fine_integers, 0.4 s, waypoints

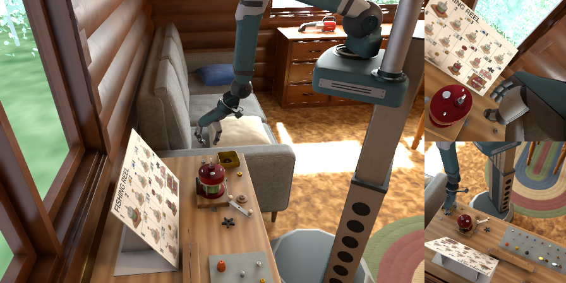R 455 288 202, -3 6 -100, 87 48 0, 27, tips 15 26 124, 21 68 125, 4 68 125. Base. Camera -72 1126 839, 44 -72 -54, -86 -51 -1
45533,28782,20181,-15670,-26604,-541,2688,1509,2592,12405,2088,6760,12536,423,6800,12533,0,0,0

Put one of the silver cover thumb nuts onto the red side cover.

52828,19898,17359,-18613,-24665,-626,2720,1499,2569,12406,2085,6782,12540,427,6753,12543,0,1,-1
